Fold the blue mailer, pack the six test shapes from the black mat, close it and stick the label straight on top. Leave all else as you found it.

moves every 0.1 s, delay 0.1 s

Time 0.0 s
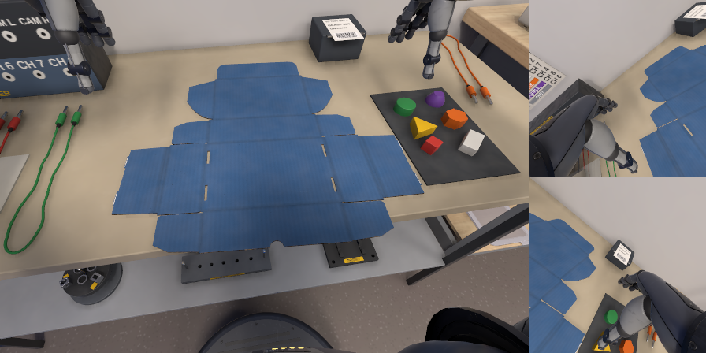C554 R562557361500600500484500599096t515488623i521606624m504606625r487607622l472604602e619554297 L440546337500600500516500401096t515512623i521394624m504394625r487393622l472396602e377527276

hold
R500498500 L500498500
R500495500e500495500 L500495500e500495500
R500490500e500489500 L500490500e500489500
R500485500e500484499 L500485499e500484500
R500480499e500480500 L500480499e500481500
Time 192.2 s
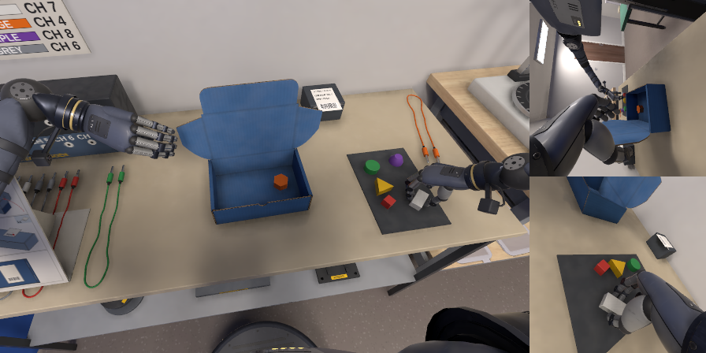C554 R603648343500600500425500566025t515525624i524565626m507566625r490540566l478539560e634557265 L440603350554569548424515563064t515493624i521413626m504413626r487413622l472411609e381588271

Rr500500497
Ri500497500m500497500r500500497l501501497
hold
hold
Ri500498499r500501498l500501498
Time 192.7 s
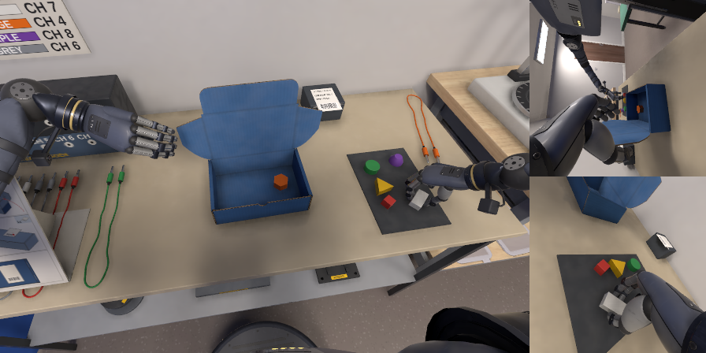C554 R603648343500600500425500566024t515526624i524565626m507565626r490540562l479540555e634557265 L440603350554569548424515563064t515493624i521413626m504413626r487413622l472411609e381588271

hold
hold
hold
R500499500
R499490500
R497480500
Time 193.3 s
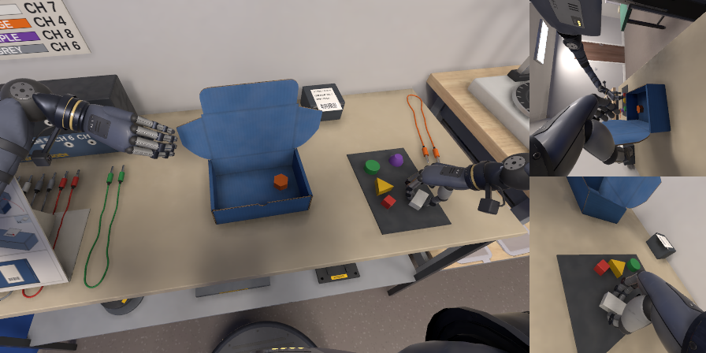C554 R602647343500600500425500566024t515526624i524566625m507566626r490541560l479541554e634555264 L440603350554569548424515563064t515493624i521413626m504413626r487413622l472411609e381588271

R491475501500501500500t500506499m499497498r500501499
R482475502500502500500
R471478505500503500500
R461482506500504500500
R454486506499505501500
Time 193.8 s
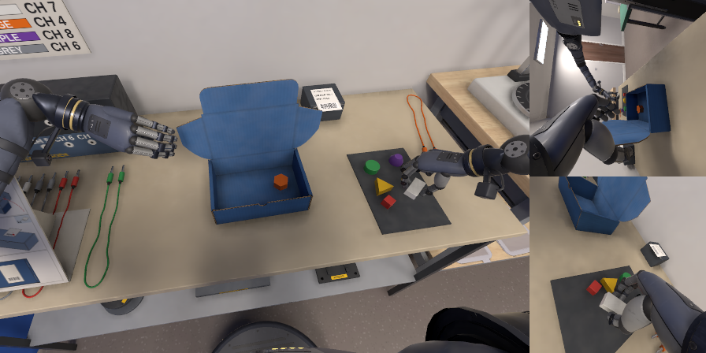C554 R590635345501600500428501569025t515526624i524566625m506565625r490542559l479541554e634549265 L440603350554569548424515563064t515493624i521413626m504413626r487413622l472411609e381588271

R450488507500506501500
R449489507500507500500
R450488508500507500500
R450488508501506500500
R449488508501506500500
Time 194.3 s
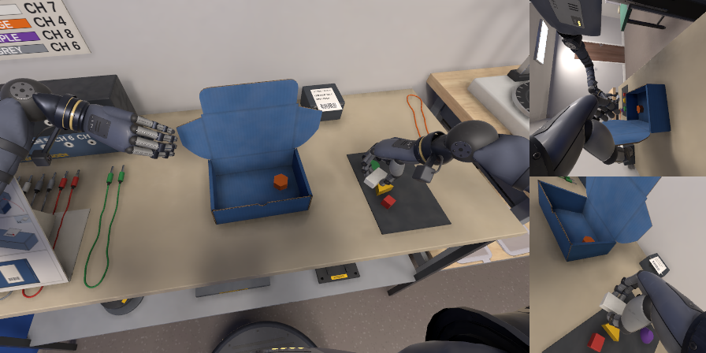C554 R563628349500600500436500577025t515526624i524566625m506565625r490542559l479541554e629573270 L440603350553569548424515563064t515493624i521413626m504413626r487413622l472411609e381588271

R449489507500506500500
R449490506500506500500
R449492505500506500500
R448495503500505500500
R448498501500504500500
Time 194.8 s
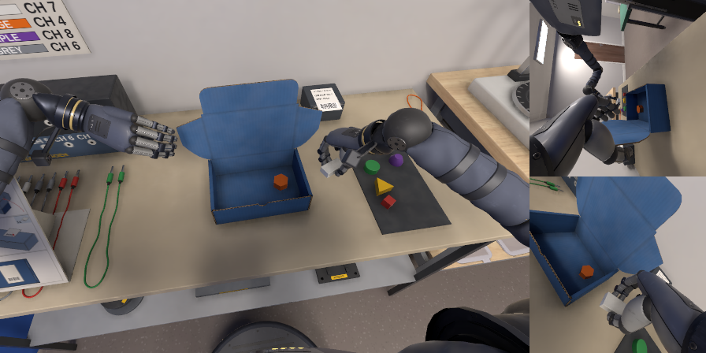C554 R534624352500600499445500584025t515526624i524566625m506565625r490542559l479541554e611594286 L440603350553569548424515563064t515493624i521413626m504413626r487413622l472411609e381588271

R448499500501504500500
R448500499501504500500
R447500499500504500500
R447500499500504500500t499506499
R448500499500503500500
